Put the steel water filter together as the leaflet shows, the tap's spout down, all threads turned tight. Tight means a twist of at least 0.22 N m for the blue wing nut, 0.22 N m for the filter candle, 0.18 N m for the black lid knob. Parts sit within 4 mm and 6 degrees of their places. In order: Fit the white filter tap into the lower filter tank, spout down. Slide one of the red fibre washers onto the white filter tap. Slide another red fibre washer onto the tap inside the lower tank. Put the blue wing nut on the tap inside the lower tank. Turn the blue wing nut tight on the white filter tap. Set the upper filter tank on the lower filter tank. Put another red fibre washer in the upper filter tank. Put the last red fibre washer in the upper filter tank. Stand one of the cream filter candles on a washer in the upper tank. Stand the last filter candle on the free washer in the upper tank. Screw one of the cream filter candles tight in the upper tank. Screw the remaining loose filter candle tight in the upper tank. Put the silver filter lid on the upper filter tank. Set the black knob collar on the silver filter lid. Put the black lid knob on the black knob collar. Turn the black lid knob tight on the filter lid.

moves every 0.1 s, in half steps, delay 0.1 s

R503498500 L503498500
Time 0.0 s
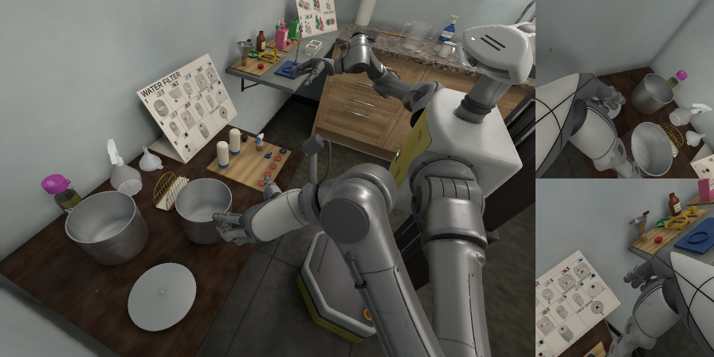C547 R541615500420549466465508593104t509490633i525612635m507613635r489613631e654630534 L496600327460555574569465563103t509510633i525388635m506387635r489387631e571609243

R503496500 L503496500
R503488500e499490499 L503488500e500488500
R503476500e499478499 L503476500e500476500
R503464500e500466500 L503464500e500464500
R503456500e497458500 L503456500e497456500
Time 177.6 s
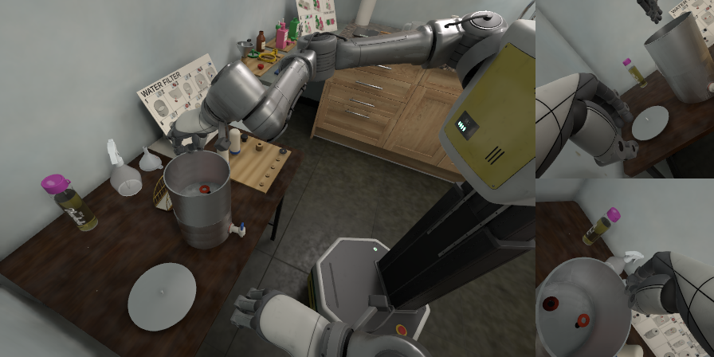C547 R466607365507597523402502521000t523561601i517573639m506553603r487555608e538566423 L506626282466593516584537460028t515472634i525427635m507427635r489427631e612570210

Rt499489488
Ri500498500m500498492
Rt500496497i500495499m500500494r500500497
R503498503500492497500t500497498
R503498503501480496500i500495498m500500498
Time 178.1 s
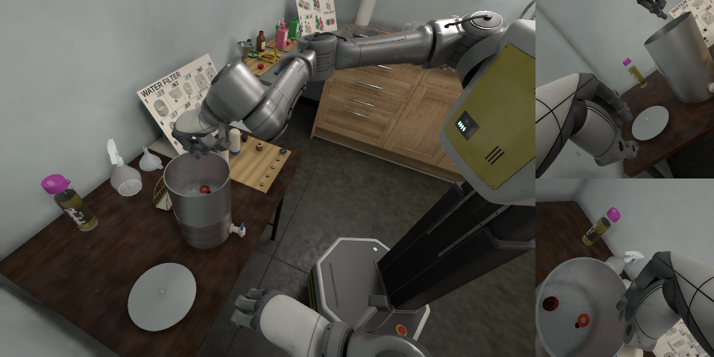C547 R466607365507597523402502520000t523549588i518556636m507547581r489543572e538565423 L506626282466593516584537460028t515472634i525427635m507427635r489427631e612570210

R503498503502468491500
R503498503502456489500
R501498501501448487500
R502498504501446487500
R503498503501448487500
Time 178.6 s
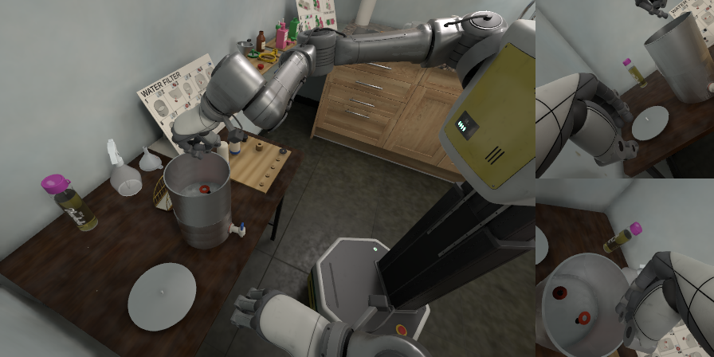C547 R466607365506596528402511485000t523548587i519552634m507547580r489543572e538564430 L506626282466593516584537460028t515472634i525427635m507427635r489427631e612570210

R503498503501452487500
R503500500502454489500e499484510
R503500503502454489500
R503504503501450487500
R503508503501446484500
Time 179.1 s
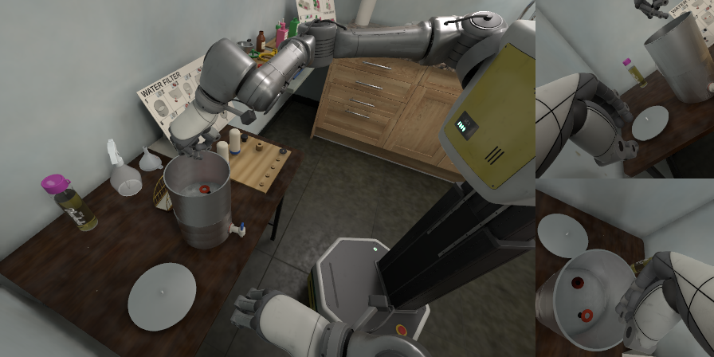C547 R466608365504594533420522445000t523548587i519552634m507547580r489543572e538560434 L506626281466593516584537460028t515472634i525427635m507427635r489427631e612570210

R503522506501458490500
R503540506500476494500
R503558506
R503566506
R503568506
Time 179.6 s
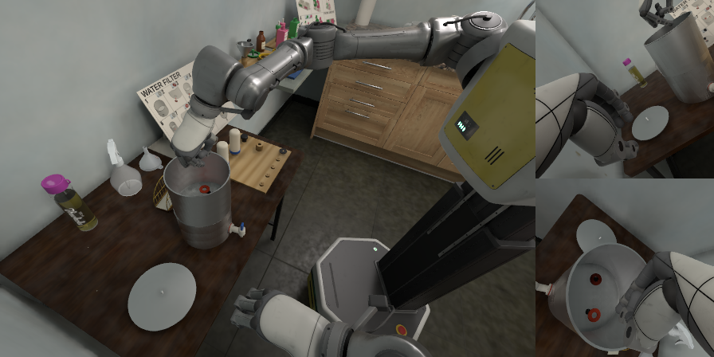C547 R466620366502594534438528426000t523548587i519552634m507547580r489543572e539566434 L506626282466593516584537460028t515472634i525427635m507427635r489426631e612570210

R505570507
R505566507
R500560508
R496550513
R492536517e502512491
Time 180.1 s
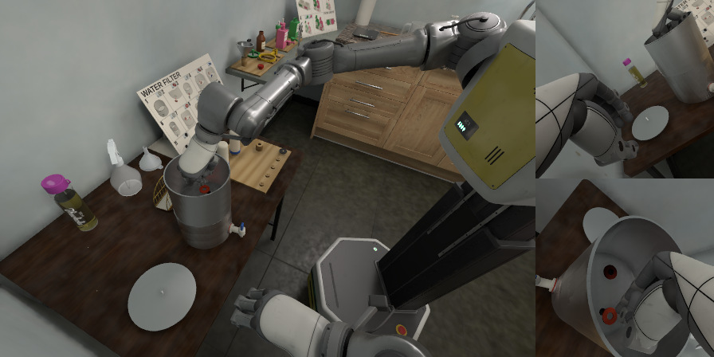C547 R466636367502594534438528426000t523548587i519552634m507547580r489543572e541575433 L506626282466593516584537460028t515472634i525427635m507427635r489427631e612570210

R491524519
R491514516
R495508512
hold
hold
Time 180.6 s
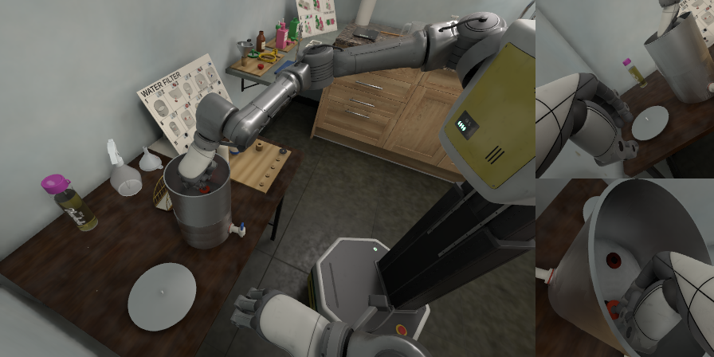C547 R464641370502594534438528426000t523548587i519552634m507547580r489543572e541576432 L506626281466593516584537460028t515472634i525427635m507427635r489426631e612570210

hold
R503498503
hold
hold
R504498504
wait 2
Rt500500499
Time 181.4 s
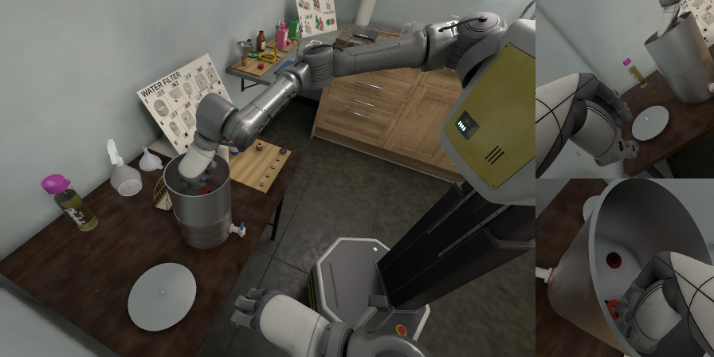C547 R464641370502594534438528426000t523548587i519552634m507547580r489543572e541576433 L506626281466593516584537460028t515472634i525427635m507427635r489427631e612570210

R503504503
R503510503
R503514503
R502512504499498501500t500499500
hold
R503502503
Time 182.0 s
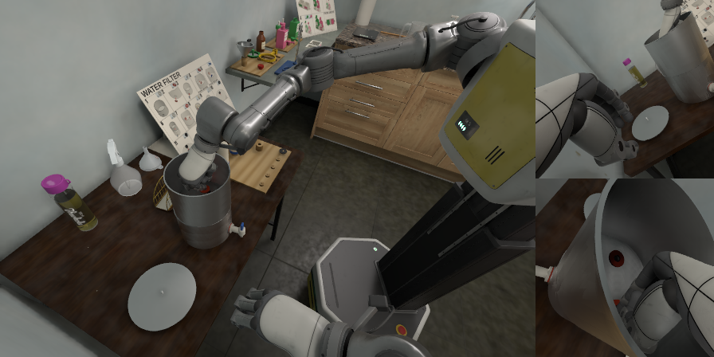C547 R464644371501594534439528426000t523548587i519552634m507547580r489543572e542577432 L506626281466593516584537460028t515472634i525427635m507427635r489427631e612570210

hold
hold
R507498501i499505502
R508498500i500499500
R511498497i500503501
R513500495i500499500
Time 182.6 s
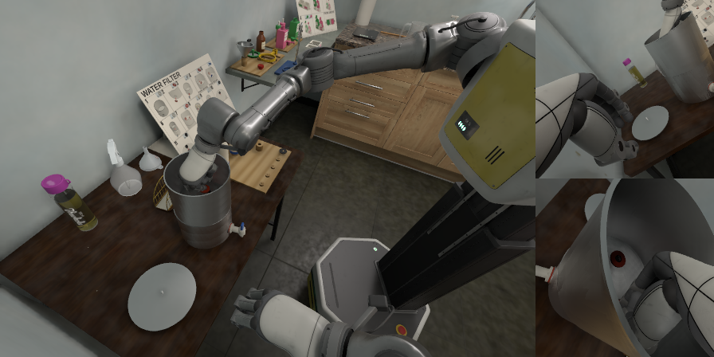C547 R464644370501594534439527426000t522547587i518552635m507547580r489543572e542578432 L506626282466593516584537460028t515472634i525427635m507427635r489426631e612570210

R513500495i500501500
R513500495
R511498497t500501500i500499500
R508498497i499503501
R506498500i500502501
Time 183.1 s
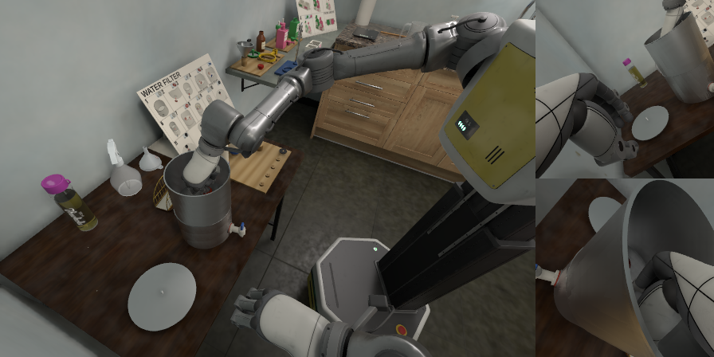C547 R467644369501594534439527426000t522547587i519552634m507547580r489543572e542579433 L506626282466593516584537460028t515472634i525427635m507427635r489427631e612570210

Ri500499499
Ri500499499
Ri500498499
hold
Ri500500501
R504492501
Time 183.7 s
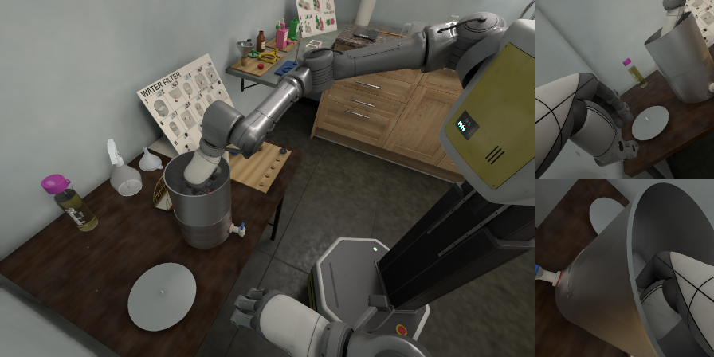C547 R467644368501594534439527426000t523548587i519552634m507547580r489543572e542579433 L506626282466593516584537460028t515472634i525427635m507427635r489426631e612570210

R504486501
R501480501
R501474501
R500454497
R500432492
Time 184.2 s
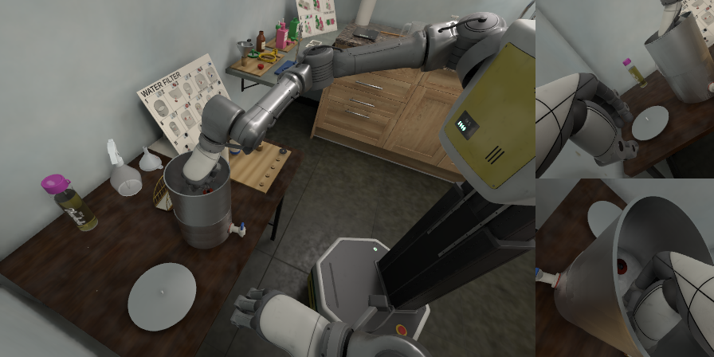C547 R467638368501594534439527426000t523548587i519552634m507547580r489543572e542576434 L506626282466593516584537460028t515472634i525427635m507427635r489427631e612570210

R499404489
R500390492500504500500e484440494
R498402493499520504500e487446494
R498430493498536509500
R500456494498544511500
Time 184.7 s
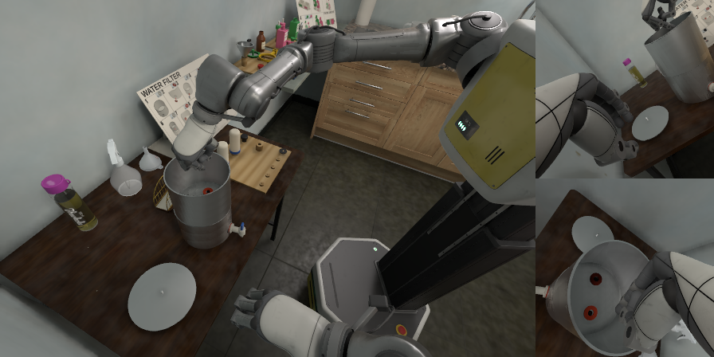C547 R466615365502595532428524435000t523548587i519552634m507547580r489543572e539564434 L506626282466593516584537460028t515472634i525427635m507427635r489427631e612570210

R500468494498548511500
R500472494498550511500
R500470494499550513500
R501474496499542513500
R503480497499532510500
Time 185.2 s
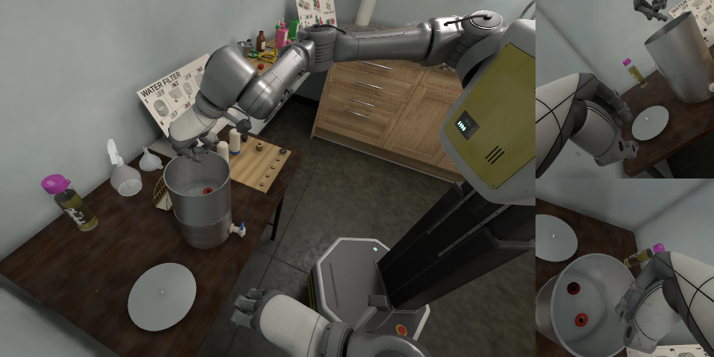C547 R466607363505596528405513473000t523548587i519552634m507547580r489543572e538563430 L506626281466593516584537460028t515472634i525427635m507427635r489427631e612570210

R501490501499518504500
hold
hold
hold
R504498501i500501500
Rt499500508i498509503
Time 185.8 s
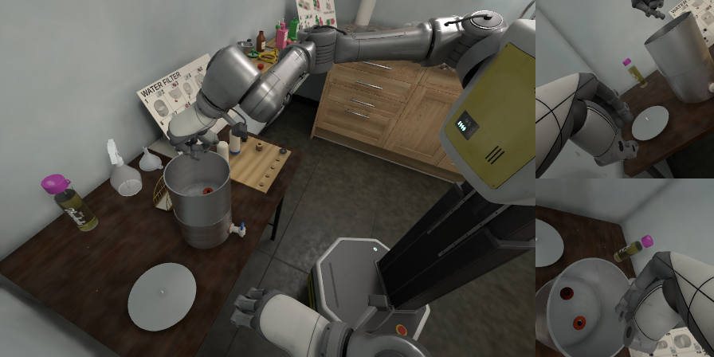C547 R465606363506596528403512478000t523548587i519552634m507547580r489543572e538563428 L506626282466593516584537460028t515472634i525427635m507427635r489427631e612570210

Rt496492531i498524505
Rt490467546i497545503
Rt488448537i499545499
Rt491453517i500530497
Rt495471501i500515497
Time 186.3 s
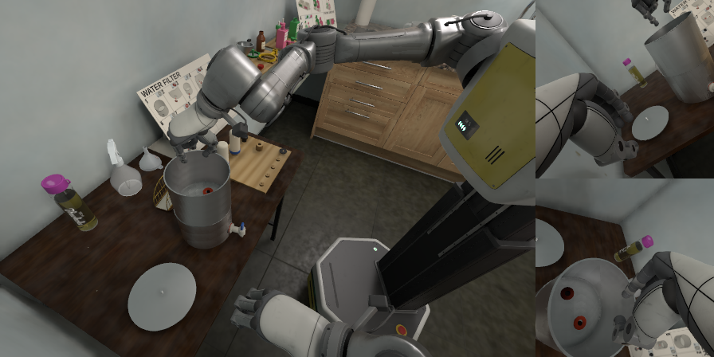C547 R466606363506596528403512478047t512510635i516598638m507547580r489543572e538563428 L506626282466593516584537460028t515472634i525427635m507427635r489427631e612570210

Rt498488498i500511497
hold
R503496506500502500500t500502500i500502499
R505492518499504501500t501506500i500496500
R506490535496508502500t501509500i500493500
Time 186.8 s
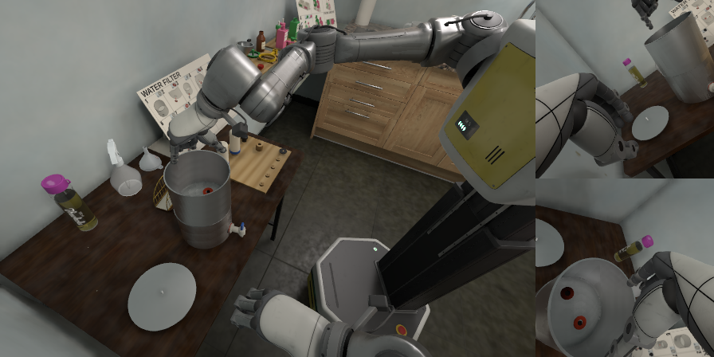C547 R466606363506596528403512479069t509493634i516607636m507547580r489543572e538563429 L506626281466593516584537460028t515472634i525427635m507427635r489426631e612570210

R507496563493514505500t502510500i500494499e508506553
R508504583490520505500t502510500i500495498
R508514592490522505500t502511500i500494499
R508520589490522505500t502511500i500493500
R507524587490522505500t501505500i500490500
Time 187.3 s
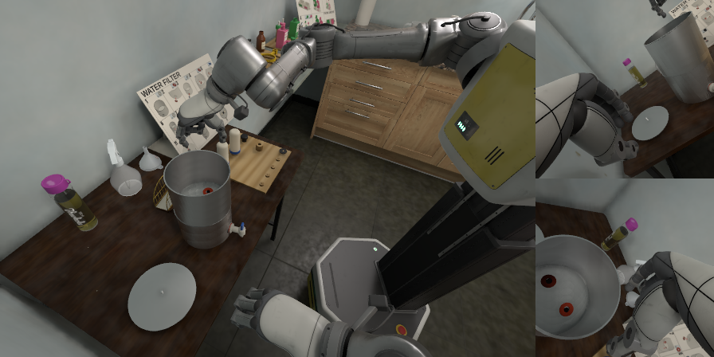C547 R467608381506598520400507493047t512508634i516596635m507547580r489543572e542568447 L506626282466593516584537460028t515472634i525427635m507427635r489427631e612570210

R507524587490522505500t501504500i500494500
R508524589490522505500t501503500i500495500e531520564
R510526590490522505500t500503500r500500499e534516564
R508524589490522505500t500506500i500493500m500500497r500501497
R508524589490522505500t500500501i500499500m501500500r500501500
